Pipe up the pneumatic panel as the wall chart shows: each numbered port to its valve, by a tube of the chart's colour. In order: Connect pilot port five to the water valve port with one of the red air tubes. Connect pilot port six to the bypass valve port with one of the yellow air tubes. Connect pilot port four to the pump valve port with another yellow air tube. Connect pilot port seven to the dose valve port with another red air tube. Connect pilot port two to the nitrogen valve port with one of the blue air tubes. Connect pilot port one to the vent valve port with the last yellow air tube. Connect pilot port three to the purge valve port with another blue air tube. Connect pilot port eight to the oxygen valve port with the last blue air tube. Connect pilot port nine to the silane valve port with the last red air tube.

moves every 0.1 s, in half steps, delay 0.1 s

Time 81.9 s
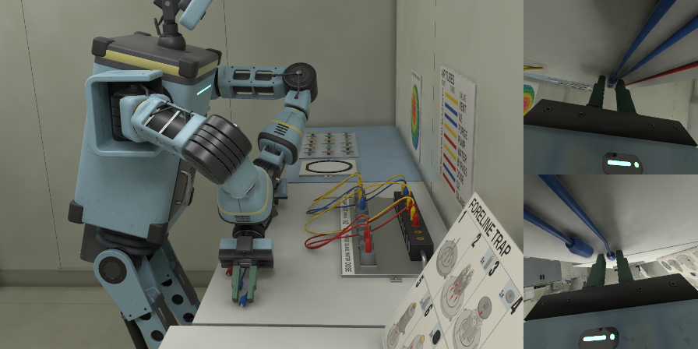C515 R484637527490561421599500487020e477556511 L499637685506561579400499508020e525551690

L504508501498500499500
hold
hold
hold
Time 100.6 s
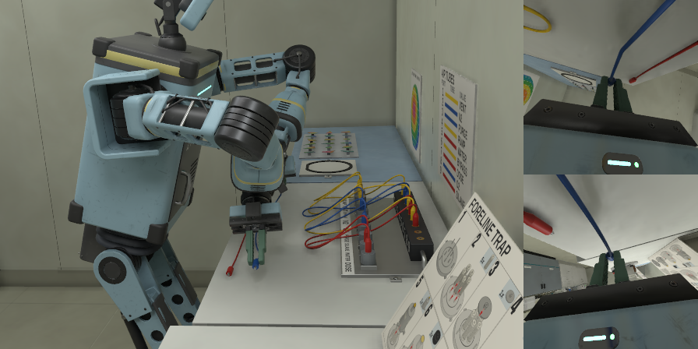C515 R491626546497566425599492489012e490548521 L507627699511565575401508508012e525537709

R596442507526494455500 L580452441470502457500e489452503
R586450508528494454500 L570462441470502457500e492466500
R580454510528492454500 L564468441468502455500e493474496
R577458513531492455500 L556470437466502456500
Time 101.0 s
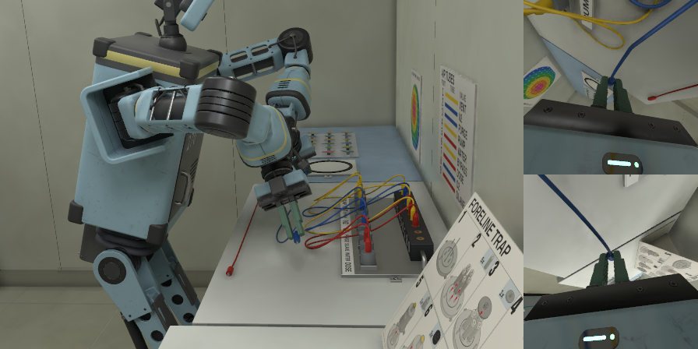C515 R515611548525576441591461488012e480538513 L528615685536572559409542504012e523526710

R578464516534492459500 L553470434463502461500
R578468523537490464500e457502473 L547470427460500464500
R576470532541486469500 L538472424457500467500
R562476540543484477500 L517474418454502472500
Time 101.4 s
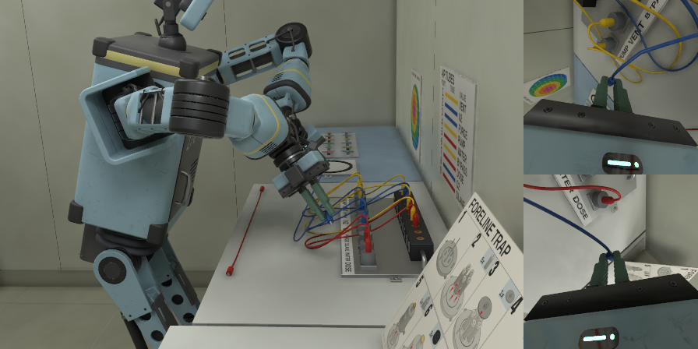C515 R532602552552577463576438480012e470537507 L540608671558571539426567488012e522523709

R544484549548482486500 L491474415450504479500e502506491
R538490558550480493500 L478476411448504486500e502504491
R540498563549476502500 L476480411448504493500e504512493
R555502565549476510500 L491482413450504500500e506518505
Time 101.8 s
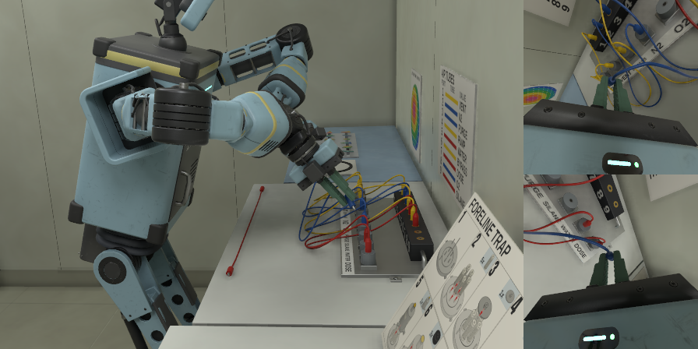C515 R544598562565576498572438468012e463539503 L540602652571570512438569463012e523524707

R580508564547478517500 L512486415450506509500e506526519
R596500563542480521500e572520539 L527484421451506517500e504526534
R594504564536484529500e586548550 L527492436456506526500e504530543
R583504561531486535500e589554561 L524494447461506530500
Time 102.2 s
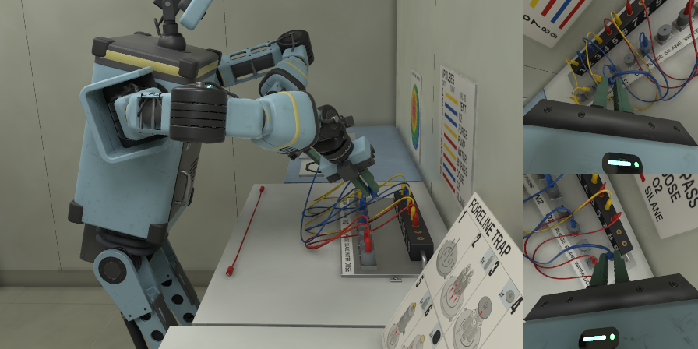C515 R560597576554577534583458464012e473541508 L541599633567572483434548442012e524529710

R570502552525488534500e584540571 L523496460466506533500
R561504542518490532500 L524500468470506534500
R556516519514492527500 L538518474477506528500
R554532492511494522500 L557538475481504520500
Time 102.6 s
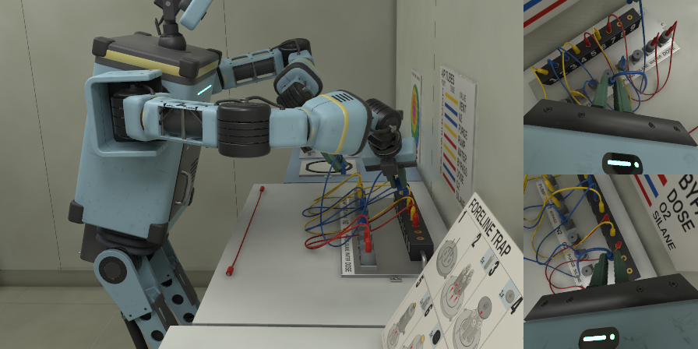C515 R576597587529580553593488467012e491550523 L546598623548578461424514436012e524535718

R543548477506496513500 L556554479488504514500
R523562479504500505500 L538566487
R507562483 L517564495
R502548491 L504550499
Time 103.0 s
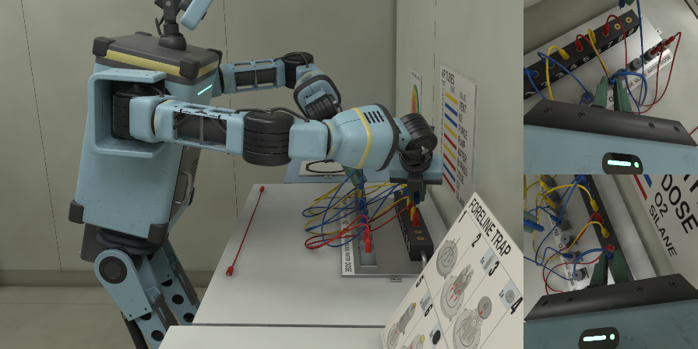C515 R585607585518579559595500470012e499558535 L557609619538579452422500438012e525545718

R501528498 L501530502e501514496
R502514499 L501514502e501502498
hold
hold
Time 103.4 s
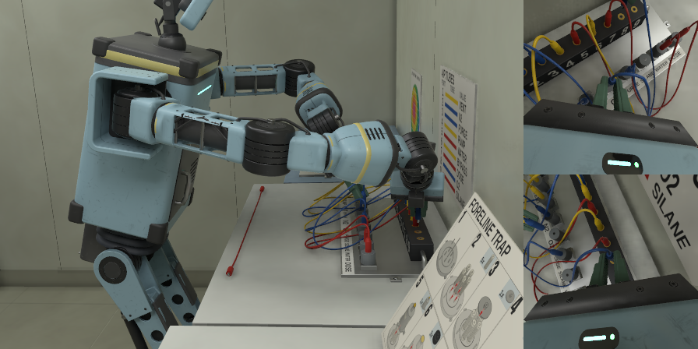C515 R585614584519579558595500469012e500562536 L558616618538579452422500438012e525550717

hold
hold
hold
R498508499499500498500 L500512500498500501500
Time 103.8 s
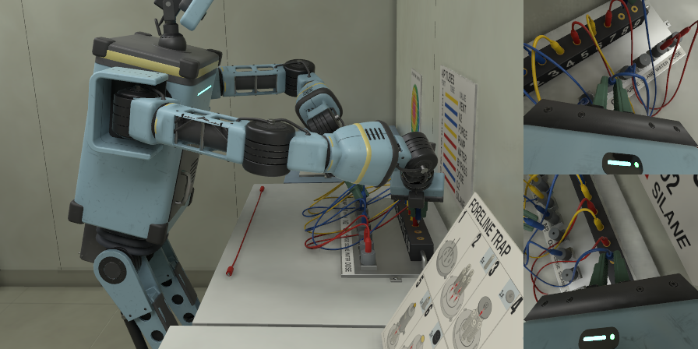C515 R585614584519579558595500469012e500562536 L558616619538579452422500438012e525549717

R497514497499500496500 L498524501
R499520496e497502497 L499528502
R499520498 L501520502
R500518500 L500518500501500502500
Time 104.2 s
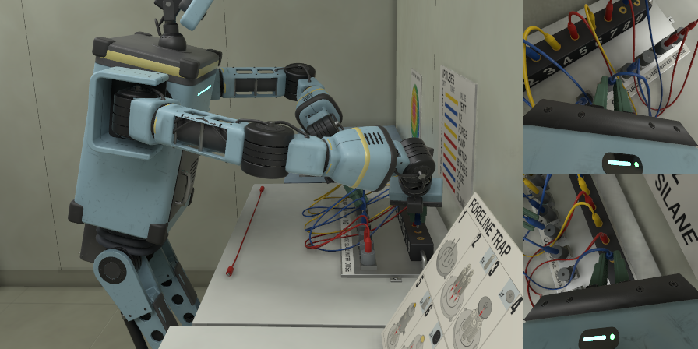C515 R585618583521579558595498469012e499563535 L558621619538579451422499438012e525553717

R499520498498500501500 L500518500
R499518498 L500516500501500502500
R499522498497500503500 L500520500501498504500
R499532496495498504500 L500528500504498505500
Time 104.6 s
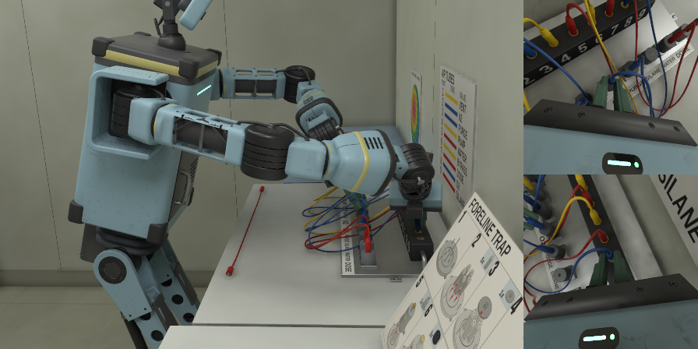C515 R585620583521579558595497469012e499564536 L558623619538579451422499438012e525554717

R496542495493498506500 L501538502506500507500
R496550495 L501544502506500507500
R496558495492500507500 L501550502509500508500
R496556493 L501548502
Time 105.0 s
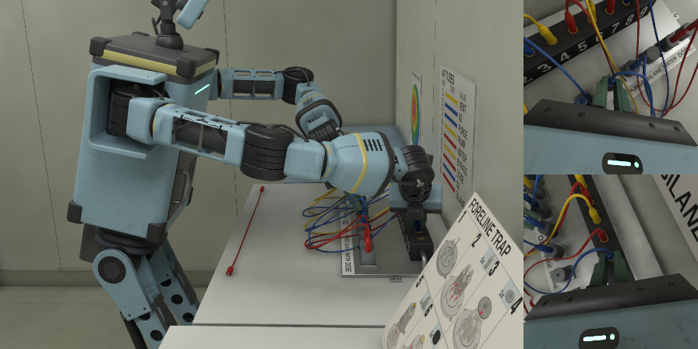C515 R585622583521579558595498469012e500565538 L558625619537579452422498437012e525555716

R496548495
R499532496493498506500 L501526502504500505500e503502495
R499514498497498503500 L500512500501500502500e502498501
R499502498498500501500 L499500498500500500500
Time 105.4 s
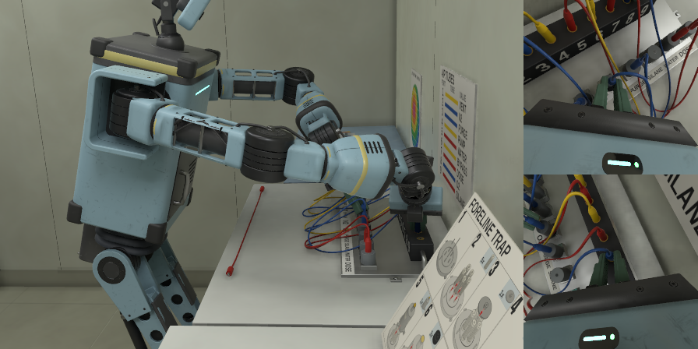C515 R585622583520579558595498469012e500566538 L558625619537579451422498437012e525556716

R500494500498500499500 L498492499499500498500
R500492500
hold
hold
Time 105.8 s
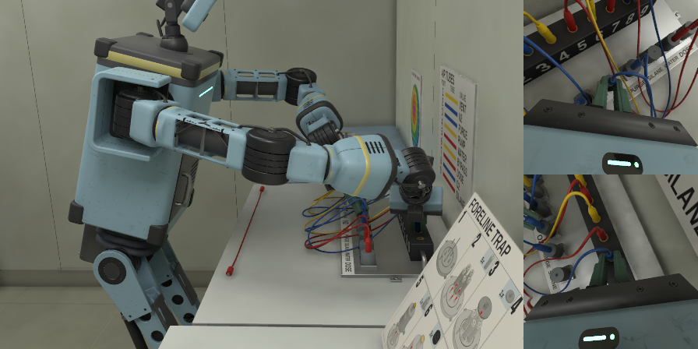C515 R585622583520579558595498469012e499566536 L558625619538579451422499437012e525556717

R498498501500500500500 L498498501500500500500
hold
hold
hold
R498498501502500499516 L498498501498500499516
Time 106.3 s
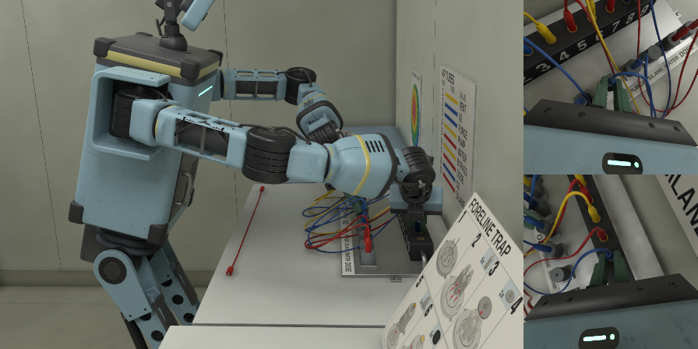C515 R585622583520579557595498470012e499565536 L558625619538579452422499437012e525556716

hold
L496500501500500500500
L497512503
R496500495 L497500505
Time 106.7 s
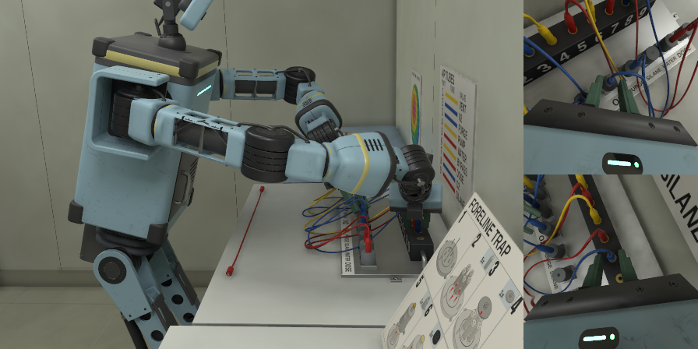C515 R585621583521579558595498470028e499565536 L558624619538578451422499437028e525555717

R492474481 L488474516
R477450471494500500500 L475450535504504501500
R448436472480498504500 L459436558518508505500
R420436476467498508500 L446438579534512509500
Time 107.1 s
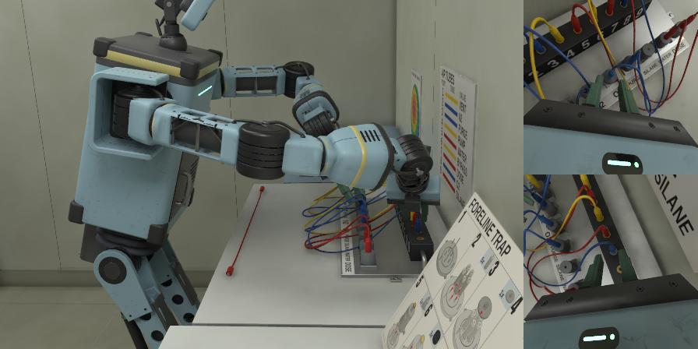C515 R581614579520581555595497470028e497562531 L554617624537580453421500439028e525551721

R398446480457496511500e461422445 L437448596546516513500
R384464482452496512500e464426456 L432466608551518516500e479420529
R380488484450496513500e471442471 L429488611553520516500e482440522
R380502484448494514500e478454483 L429502613553520516500e484458515
